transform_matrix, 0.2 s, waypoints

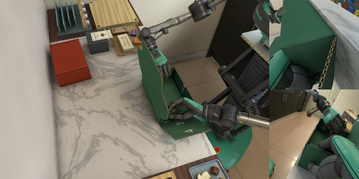R 440 -129 33, -28 29 -92, -2 95 31, 3, tips 17 41 121, 21 60 124, 4 59 124, -12 61 120, -27 64 109. L 520 109 45, 90 -2 -44, 1 100 -3, 0, tips 16 -43 122, 22 -55 125, 4 -55 124, -12 -54 122, -28 -53 109. Base. Camera 795 482 779, -18 -59 -79, -96 29 0
right matrix: -0.961 -0.024 -0.275 0.440 -0.107 0.951 0.291 -0.129 0.255 0.309 -0.916 0.033; gripper: 0.003; thumb: 0.017 0.041 0.121; index: 0.021 0.060 0.124; middle: 0.004 0.059 0.124; ring: -0.012 0.061 0.120; little: -0.027 0.064 0.109
left matrix: -0.437 0.007 0.900 0.520 -0.027 0.999 -0.021 0.109 -0.899 -0.033 -0.436 0.045; gripper: 0.000; thumb: 0.016 -0.043 0.122; index: 0.022 -0.055 0.125; middle: 0.004 -0.055 0.124; ring: -0.012 -0.054 0.122; little: -0.028 -0.053 0.109
base: 0.000 0.000 0.000

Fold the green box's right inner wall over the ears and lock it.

right matrix: -0.939 -0.007 -0.344 0.442 -0.067 0.984 0.164 -0.128 0.338 0.177 -0.925 0.031; gripper: 0.000; thumb: 0.018 0.062 0.111; index: 0.020 0.044 0.118; middle: 0.005 0.055 0.121; little: -0.027 0.060 0.108
left matrix: -0.422 0.001 0.906 0.521 -0.026 1.000 -0.013 0.113 -0.906 -0.029 -0.422 0.031; thumb: 0.019 -0.068 0.108; index: 0.020 -0.038 0.118; middle: 0.004 -0.048 0.121; ring: -0.012 -0.050 0.120; little: -0.028 -0.054 0.109
